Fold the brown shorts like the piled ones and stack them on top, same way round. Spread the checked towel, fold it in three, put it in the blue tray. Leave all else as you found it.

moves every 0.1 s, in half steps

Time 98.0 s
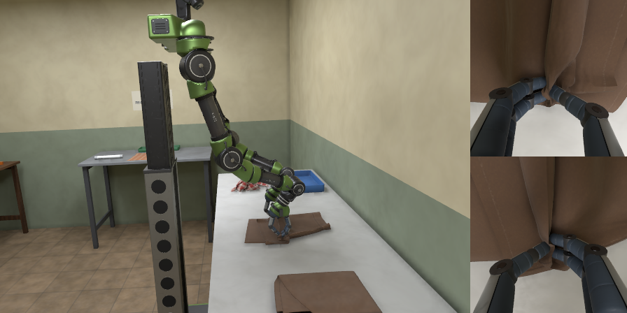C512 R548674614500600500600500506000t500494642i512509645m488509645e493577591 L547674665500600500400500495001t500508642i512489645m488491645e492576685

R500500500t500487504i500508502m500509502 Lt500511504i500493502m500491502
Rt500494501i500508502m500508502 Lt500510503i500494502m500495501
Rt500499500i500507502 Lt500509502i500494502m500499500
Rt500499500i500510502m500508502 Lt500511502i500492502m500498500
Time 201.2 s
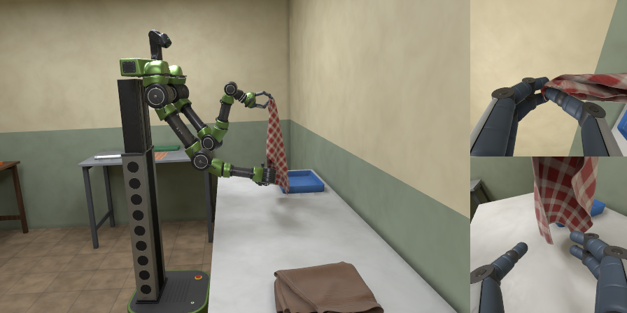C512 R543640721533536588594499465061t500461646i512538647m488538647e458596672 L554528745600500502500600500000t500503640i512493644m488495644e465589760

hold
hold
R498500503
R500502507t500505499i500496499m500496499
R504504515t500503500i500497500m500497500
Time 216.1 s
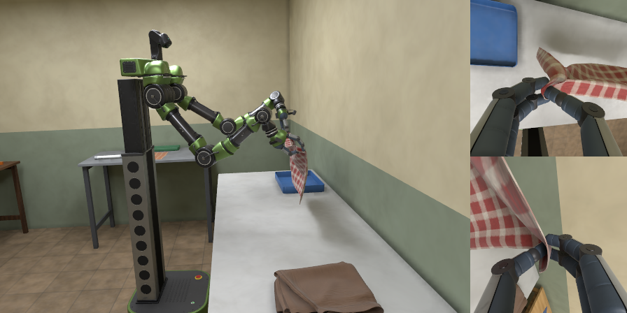C512 R577581634589544489543410494000t500494643i512504644m488502645e466589659 L578580751518596480502479402000t500502640i512492645m488497643e490569783

hold
hold
hold
hold
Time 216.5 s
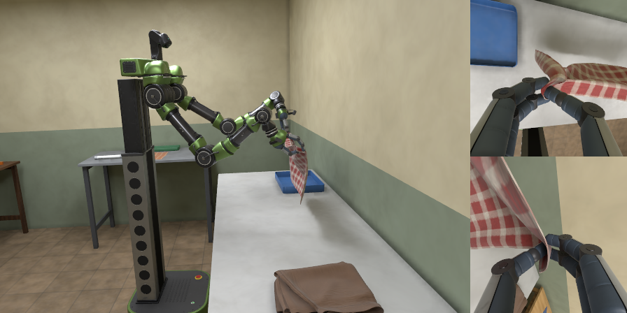C512 R577581634589544489543410494000t500494643i512504644m488502645e466589659 L578580751518596480502479402000t500502640i512492645m488497643e490569783

hold
hold
hold
hold
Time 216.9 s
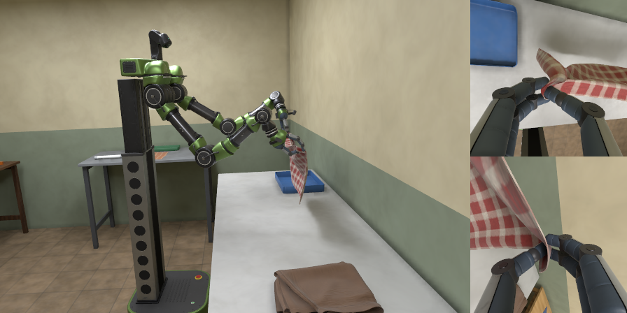C512 R577581634589544489543410494000t500494643i512504644m488502645e466589659 L578580751518596480502479402000t500502640i512492645m488497643e490569783

hold
hold
hold
hold
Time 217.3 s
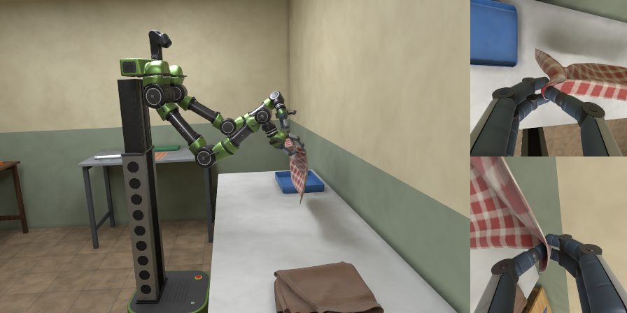C512 R577581634589544489543410494000t500494643i512504644m488502645e466589659 L578580751518596480502479402000t500502640i512492645m488497643e490569783

hold
hold
hold
hold
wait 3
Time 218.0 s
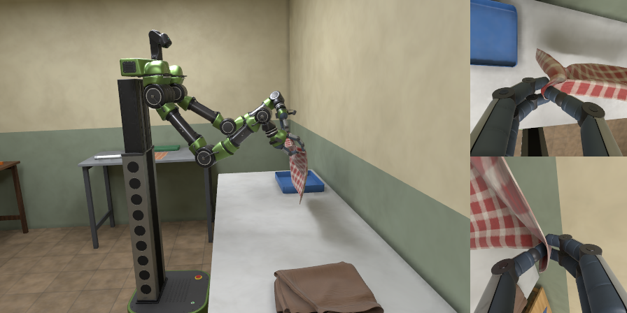C512 R577581634589544489543410494000t500494643i512504644m488502645e466589659 L578580751518596480502479402000t500502640i512492645m488497643e490569783

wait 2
R497500500 L497502500
R497504500500500503500 L499506502
R498512499 L500514500
R501518498 L501520498499500502500
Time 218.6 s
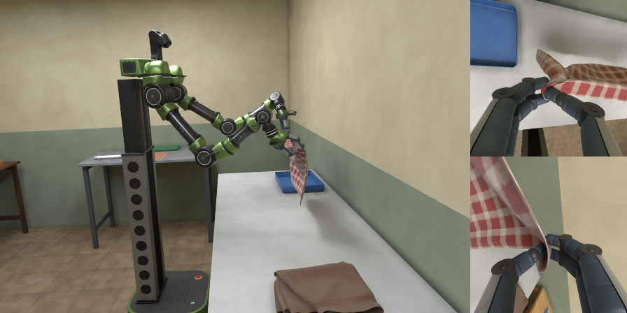C512 R577582634589545489544411494000t500494643i512504644m488502645e466589659 L578581751518596480502479402000t500502640i512492645m488497643e490569783

R502528497500500503500 L501528498
R502532497 L502534497497500500500
R502538497500500503500 L502538497
R502540497 L502542497497500500500
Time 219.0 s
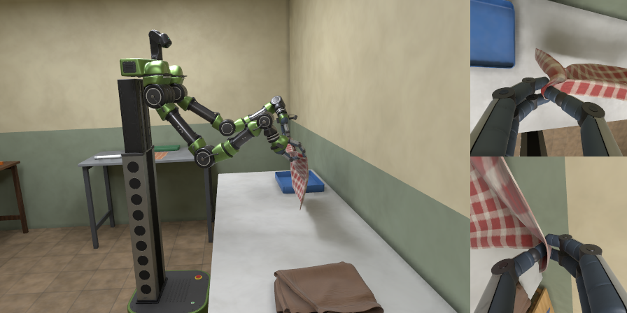C512 R578588633588546489546411494000t500494643i512504644m488502645e465589659 L579588750517596478502478403000t500502640i512492645m488497643e489570783

R504542495 L502544497
R504544495500500503500 L502546497
R502544497 L501546496
R502544497500500503500 L501544496497500500500
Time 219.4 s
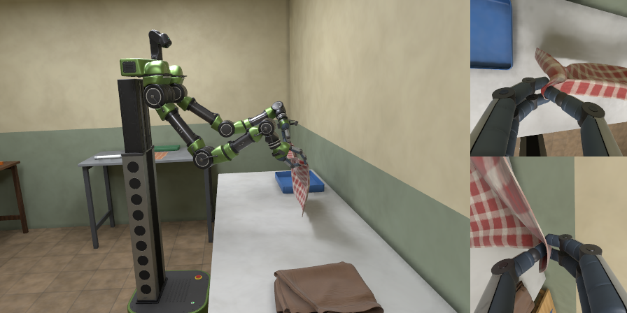C512 R579596632587547489547412494000t500494643i512504644m488502645e463590660 L580596749516596478502477403000t500502640i512492645m488497643e488572783

R500542497 L501542496
R500540497500500503500 L500538497
R494536498 L494536498497500500500
R488532499499500504500 L488534499
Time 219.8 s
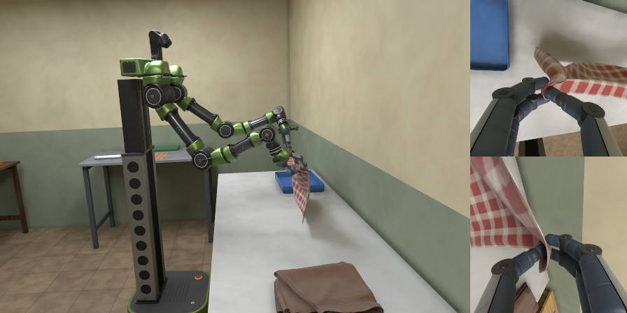C512 R579603632587549489548413493000t500494643i512504644m488502645e462592660 L580603748516596476502476403000t500502640i512492645m488497643e486574783

R478530499499500504500 L478532499499500502500
R470530497 L471532498499500502500
R461530498502500504500 L463530499498500503500
R456530499502500504500 L456532499
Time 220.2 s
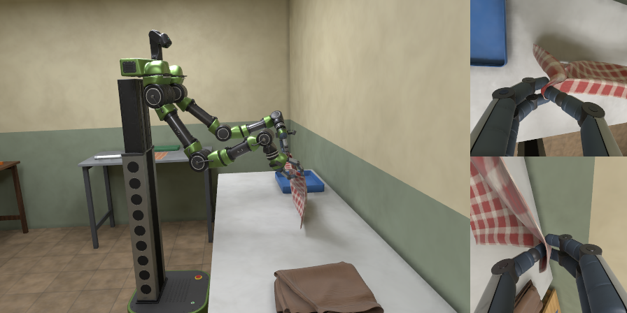C512 R574610631585551490551414493000t500494643i512504644m488502645e458594660 L575609748515596475502475403000t500502640i512492645m488497643e483578783

R451530498501500506500 L453530499496500502500
R450530500499500504500 L451532498
R450532500499500504500 L451532498498502503500
R450534500501500506500 L450534500498502503500
